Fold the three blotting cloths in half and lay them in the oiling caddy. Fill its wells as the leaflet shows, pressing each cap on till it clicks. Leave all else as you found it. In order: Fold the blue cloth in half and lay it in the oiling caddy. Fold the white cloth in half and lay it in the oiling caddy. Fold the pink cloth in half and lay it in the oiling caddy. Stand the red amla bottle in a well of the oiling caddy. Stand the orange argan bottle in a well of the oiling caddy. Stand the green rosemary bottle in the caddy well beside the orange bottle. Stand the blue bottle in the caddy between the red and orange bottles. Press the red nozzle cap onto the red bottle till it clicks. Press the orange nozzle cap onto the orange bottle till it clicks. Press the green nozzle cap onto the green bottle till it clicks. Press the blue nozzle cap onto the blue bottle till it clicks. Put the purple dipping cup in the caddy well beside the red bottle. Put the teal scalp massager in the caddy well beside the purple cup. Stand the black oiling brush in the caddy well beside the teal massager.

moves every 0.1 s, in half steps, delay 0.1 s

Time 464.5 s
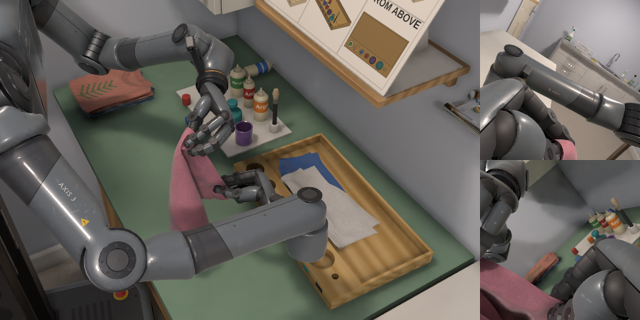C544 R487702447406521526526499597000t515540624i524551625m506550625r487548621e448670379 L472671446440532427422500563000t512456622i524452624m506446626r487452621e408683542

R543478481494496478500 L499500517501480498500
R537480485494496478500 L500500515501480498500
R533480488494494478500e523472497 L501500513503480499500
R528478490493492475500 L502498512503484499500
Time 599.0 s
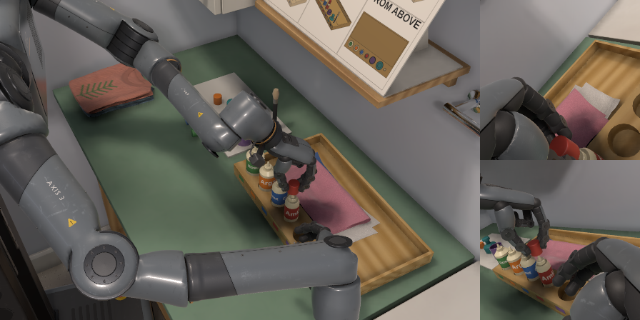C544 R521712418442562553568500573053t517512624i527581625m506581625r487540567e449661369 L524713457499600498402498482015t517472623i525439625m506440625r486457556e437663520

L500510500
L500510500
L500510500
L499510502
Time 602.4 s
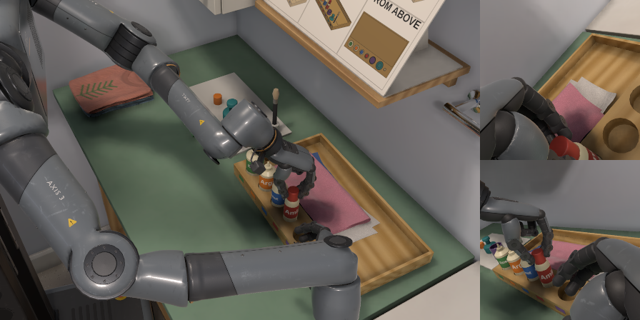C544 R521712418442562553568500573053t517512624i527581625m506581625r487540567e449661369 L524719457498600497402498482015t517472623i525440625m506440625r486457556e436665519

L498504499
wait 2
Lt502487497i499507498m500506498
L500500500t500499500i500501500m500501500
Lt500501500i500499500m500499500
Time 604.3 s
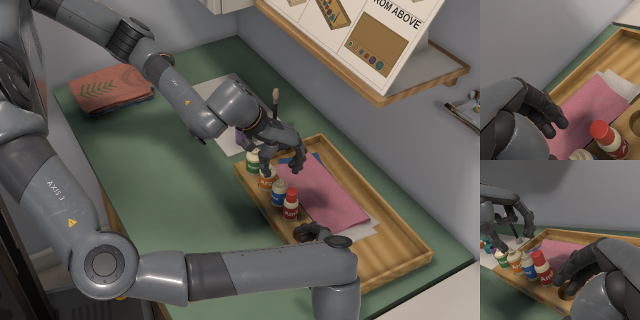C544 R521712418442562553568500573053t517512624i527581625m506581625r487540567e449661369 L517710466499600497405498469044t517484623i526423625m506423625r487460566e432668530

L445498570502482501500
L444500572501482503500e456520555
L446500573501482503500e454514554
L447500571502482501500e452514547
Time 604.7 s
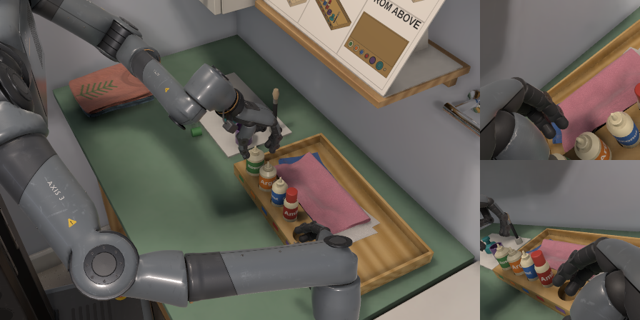C544 R521712418442562553568500573053t517512624i527581625m506581625r487540567e449661369 L504709483500600497411499455044t517484623i526423625m506423625r487460567e423674542

L453500567502482501500e455514542
L456502564501482503500e457512536
L461504564501480503500e457508532
L463508565502480501500e457506532
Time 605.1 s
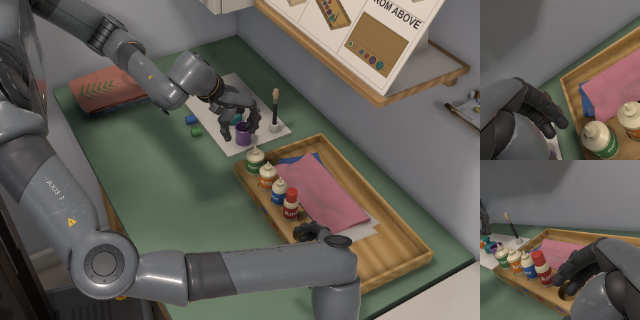C544 R521712418442562553568500573053t517512624i527581625m506581625r487540567e449661369 L493709499500600497418498443044t517484623i526423625m506423625r487460567e412677552

L462510566502480501500e455506531
L462512566502480501500e454504528
L464514567502480501500e454502528
L465516568502480501500e454500527
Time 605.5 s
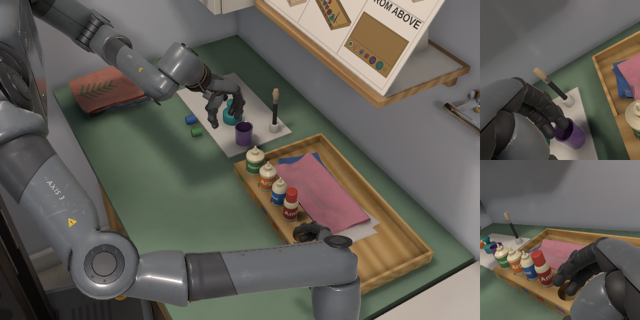C544 R521712418442562553568500573053t517512624i527581625m506581625r487540567e449661369 L485711513500600498428499431044t517484623i526423625m506423625r487460567e402678559

L468518567502480501500e455498525
L469518565502480501500e456496523
L469518565502480501500e457496519
L473518567500478500500e458496517
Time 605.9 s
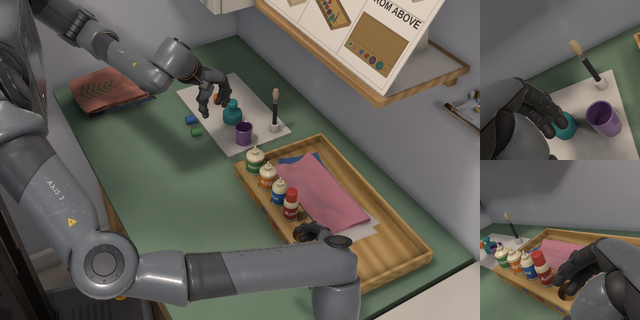C544 R521712418442562553568500573053t517512624i527581625m506581625r487540567e449661369 L479714526500600499438499422044t517484623i526423625m506423625r487460567e391678565

L475518565500480500500e463494515
L476518564502480501500e466492514
L480518563502482501500e471490514
L485518567502484501500e472490515
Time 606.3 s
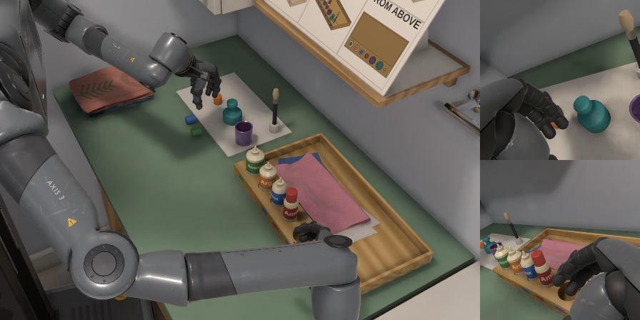C544 R521712418442562553568500573053t517512624i527581625m506581625r487540567e449661369 L472719543500600499453499412044t517484623i526423625m506423625r487460567e383676569

L494520573500486500500e479488515
L501520576500486500500e486488514
L510520576502486501500e498492510
L522522567503486499500e511496505
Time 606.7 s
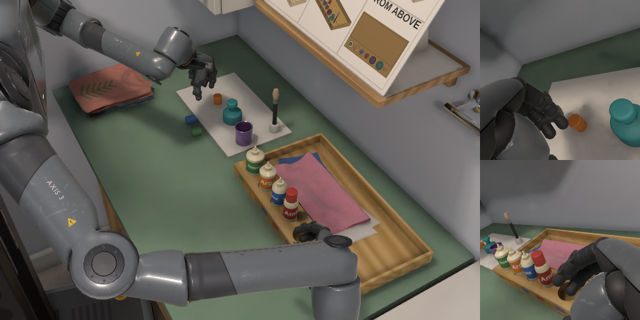C544 R521712418442562553568500573053t517512624i527581625m506581625r487540567e449661369 L471723559500600499463499407044t517484623i526423625m506423625r487460567e378674572

L534520559501486498500
L538518548500488500500
L528510527
L510504508
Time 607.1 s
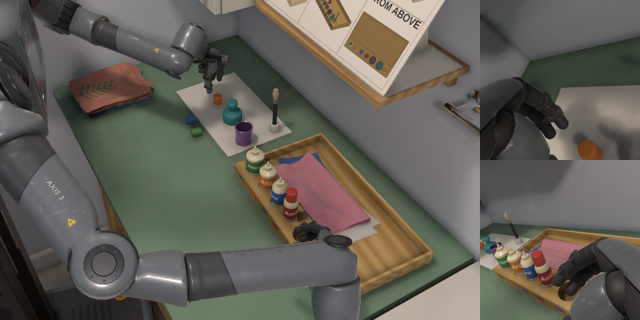C544 R521712418442562553568500573053t517512624i527581625m506581625r487540567e449661369 L477728572500600499473499404044t517484623i526423625m506423625r487460567e383673572

hold
hold
hold
hold
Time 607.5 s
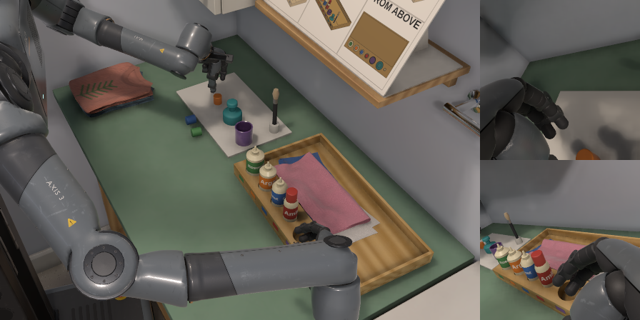C544 R521712418442562553568500573053t517512624i527581625m506581625r487540567e449661369 L479729573500600500473500404044t517484623i526423625m506423625r487460567e384673571

L501504498
L501508498
L501514498
L503518499
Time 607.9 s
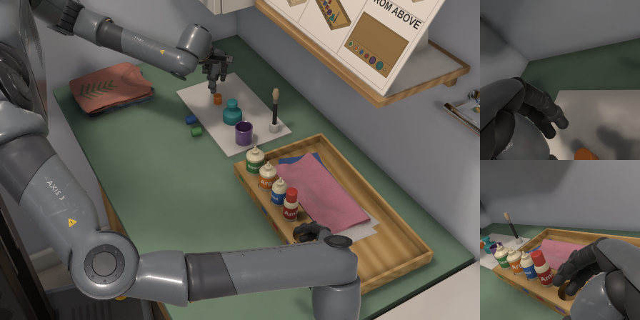C544 R521712418442562553568500573053t517512624i527581625m506581625r487540567e449661369 L479730573500600500473500404044t517484623i526423625m506423625r487460567e384674571

L503522499
L503526499
L501528498
L500528500
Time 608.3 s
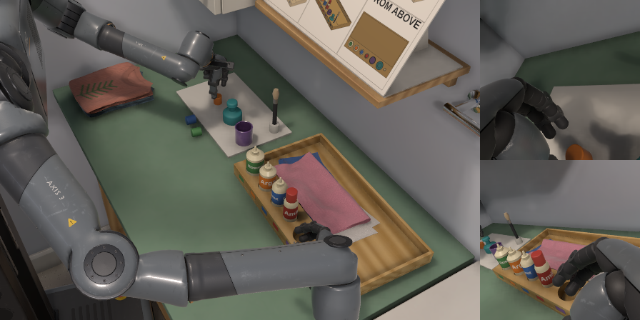C544 R521712418442562553568500573053t517512624i527581625m506581625r487540567e449661369 L479734573500600500473500404044t517484623i526423625m506423625r487460567e385675570

L497524501
L500520500
L500516500
L500510500
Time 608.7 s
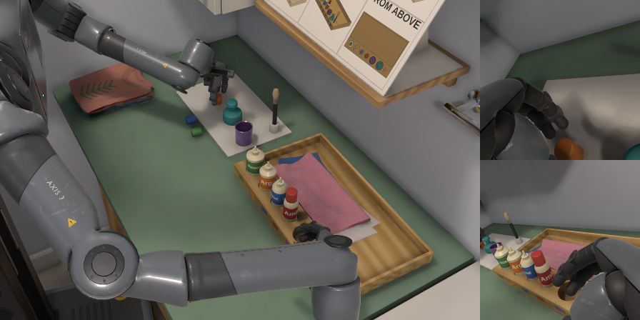C544 R521712418442562553568500573053t517512624i527581625m506581625r487540567e449661369 L479740573500600500473500404044t517484623i526423625m506423625r487460567e385676568

hold
hold
hold
L500500500t500495500i499506500m500505500
hold
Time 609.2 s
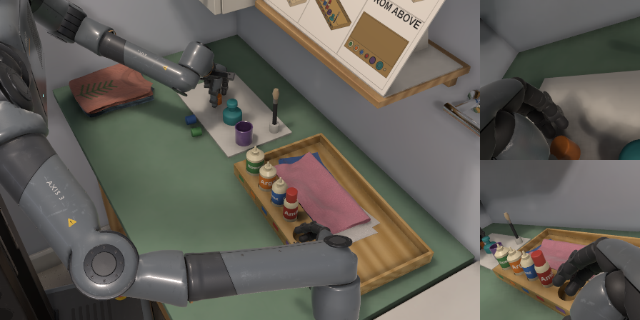C544 R521712418442562553568500573053t517512624i527581625m506581625r487540567e449661369 L479741573500600500473500404044t517484623i526423625m506423625r487460567e385677568

Lm500505500
Lt500496500i499506500m500506500
Lt500496500i499506500m500505500
Li499506500m500506500
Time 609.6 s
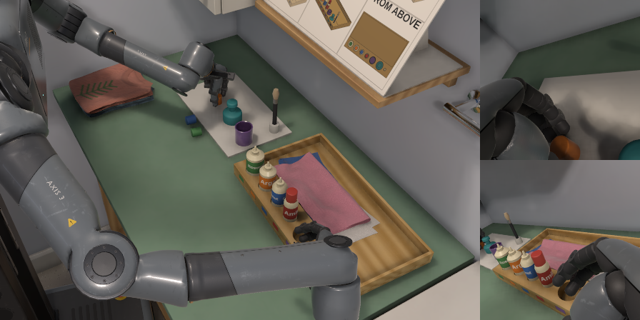C544 R521712418442562553568500573053t517512624i527581625m506581625r487540567e449661369 L479742573500600500473500404033t517479623i526429625m506429625r487460567e385677568

Lt500496500i499506500m500506500
Lt500496500i499506500m500506500
Lt500496500i499506500m500506500
Lt500496500i499507500m500506500
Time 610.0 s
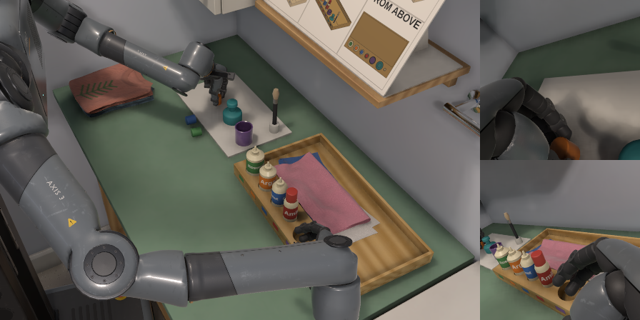C544 R521712418442562553568500573053t517512624i527581625m506581625r487540567e449661369 L479742573500600500473500404021t517474624i525437625m506436625r487460567e385677568

Lt500499499i500502499m500501499
Lt501489497i500506497m500504497r500500499
Lt502479494i499509496m500508496r500500497
Lt503473491i499513495m500511495
